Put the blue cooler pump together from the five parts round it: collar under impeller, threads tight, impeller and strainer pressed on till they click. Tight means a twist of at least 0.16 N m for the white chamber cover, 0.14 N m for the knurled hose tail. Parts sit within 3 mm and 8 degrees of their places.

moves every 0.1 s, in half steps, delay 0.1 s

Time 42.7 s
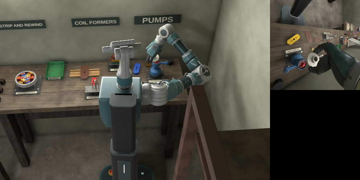C547 R536838639501588547430535437052t515512624i523579625m507579626r490543556l478541551e598824584

hold
hold
R499504508492500500500
R501510518480500500500e486490520
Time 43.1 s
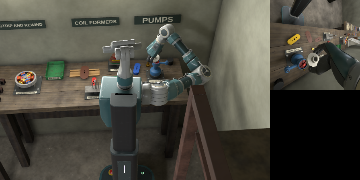C547 R536838639501588547430534437052t515512624i523579625m507579626r490543556l478541551e598824584

R503514529465500500500e475474536
R504516535457502500500e470464541
R503518537453502501500e458464549
R504520535455502500500e455466546
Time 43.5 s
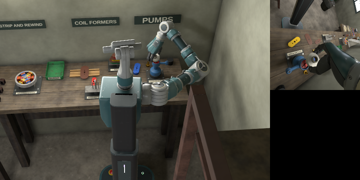C547 R537842645500598522429516431052t515512624i523579625m507579626r490543556l478541551e591818593

R503522527465500500500e458478539
R502520521480500500500e469490527
R500512510492502500500e483496515
hold
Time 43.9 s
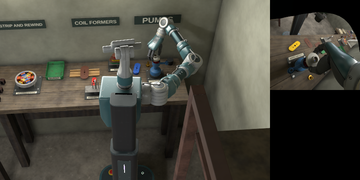C547 R538847650500600500429500429052t515512624i523579625m507579626r490543556l478541551e585815599

hold
hold
hold
R496500497
hold
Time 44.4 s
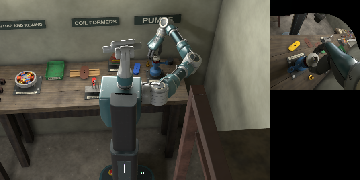C547 R538847650500600500429500430052t515512624i523579625m507579626r490543556l478541551e585815599

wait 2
R503508494t500528495m499486496
R509516494e507500497
R511520496e509494494
R507516497e507490497
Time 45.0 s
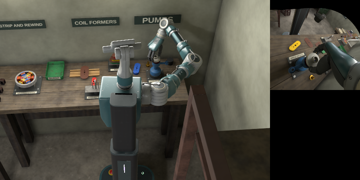C547 R539849650500600500429500430052t514512624i523579625m506579626r490543556l478541551e586814598

R501514496
R498512498
R498512498
R498510498
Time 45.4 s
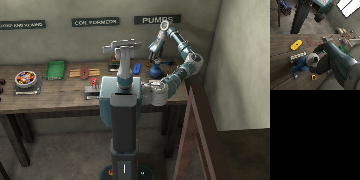C547 R540853650500600500429500430052t514512624i523579625m506579626r490543556l478541551e587814597

Rt503528494i499487498
hold
hold
R498502498500522500500t503526496i499488499m500488497
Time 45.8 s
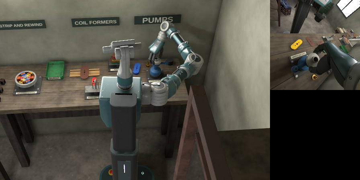C547 R540853650500600500429500430051t514512624i523579625m506578625r490543556l478541551e587815597

R496502497500548500500t503525496i499489499
R498502498500574500500t503524496
R498504500500590498500m500489497
R498504500500598498500t503523497e559498436
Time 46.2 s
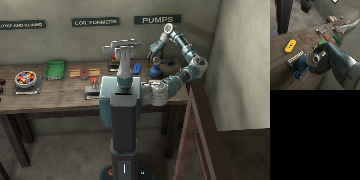C547 R540853650500600500405500470052t514512624i523579625m506578625r490543556l478541551e596816589

R500504500500598500500
R500504498500584502500i499490499
R500504498500566500500
R500504498500538500500t502522497
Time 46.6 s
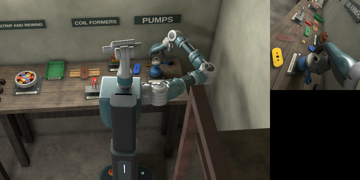C547 R540853650500600500403500524052t515512624i523579626m506579625r490543556l478541551e604815579

hold
R500504498500504500500
hold
hold
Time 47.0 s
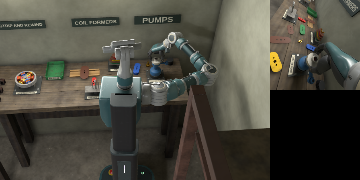C547 R540853650499600500406499535052t515512624i523579626m506579625r490543556l478541551e606815576

R498504498500526498500
R498504498500552498500
R498504498500574498500
R498504498500586500500e515484474
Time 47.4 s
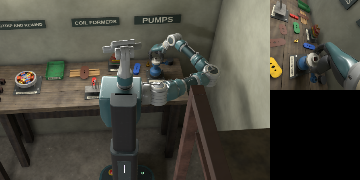C547 R540853650500600500417500556052t515512624i523579626m506579625r490543556l478541551e607814573

R500504498500592500500
R500504498500592500500e498506502
R500504498500596498500
R501504496500602498500
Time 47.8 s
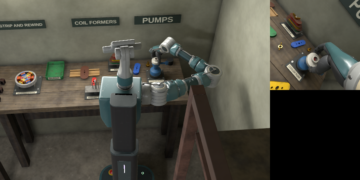C547 R540854650499600500467500594052t515512624i523579626m506579625r490543556l478541551e609813571

R501504496500606498500
R501504496500606498500e455506567
R501504496500606498500m500490498
R501504496498608498500e432496579
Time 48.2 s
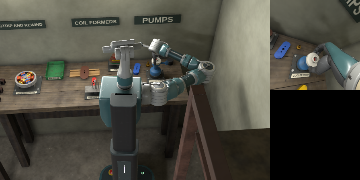C547 R541854650499600501540500592052t516512624i523579626m506579625r490543556l478541551e602815581

R499502496498600498500e438474570
R499498496500584498500e447454555
R501496496500558498500e465454534
R501492496500530498500
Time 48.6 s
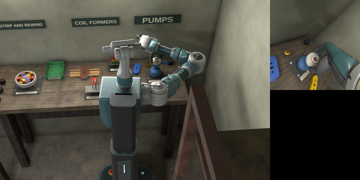C547 R541854650500600501589500546052t515512624i523579626m506579625r490543556l478541551e589808596

R501492496e495480505
hold
hold
R498494498500500500500
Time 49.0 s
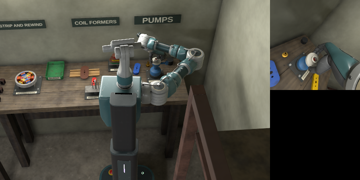C547 R541854650500600500591500542052t516512624i524579626m507578625r490543556l478541551e588805597

hold
Rt499512499i499494499m500495499
Rt500501500i500499500m500499500
R498496498500498500500t500499500i500501500m500501500
R496500497500496500500t500499500i500502500m500502500
R494502497500484500500t500499500i500502500m500502500
R494502497500462500500t500498500i500503500m500503500
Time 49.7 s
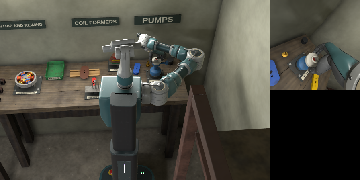C547 R541854650500600500590500544056t516509625i524581626m507580626r490543556l478541551e588805597

R496502497500434500500t499497500i500505500m500506500r500499502l500499502e542480459
R496502499500406500500t499498500m500506500r500500504l500498505
R498500498500390500500i500502500m500504500r500499504l500499504
R498498498500384502500t499500500m500501500r500497504l501498503
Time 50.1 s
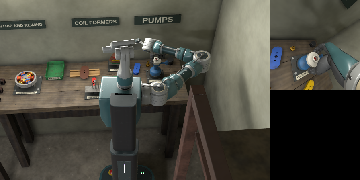C547 R540854650500600499546500589064t516507625i524586626m507587626r490542560l478540555e600803585

R498498498500386502500m500499500r500498504l501499504
R498498500502394502500r500499505l501499504
R498498500502402502500t500501500l500501503
R498498500500408502500l500500501
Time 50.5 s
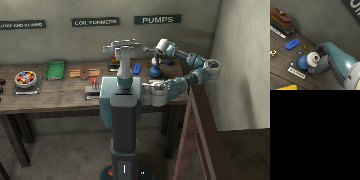C547 R540854650501600499471501596064t515507625i524586626m507586626r490540565l479539559e609805571

R498498500500414502500l500500501
R498498500502416502500
R496498499502412502500e492502519
R496498497500410500500e480518533
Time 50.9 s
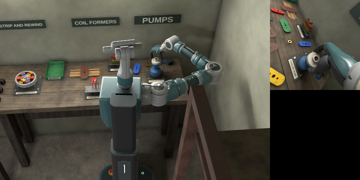C547 R540854650500600500420500561063t515508625i524586626m507586626r490540566l479539560e609807572

R498498498500404500500
R499502496500392500500
R498498498500384502500
R496498497500382502500e432506583
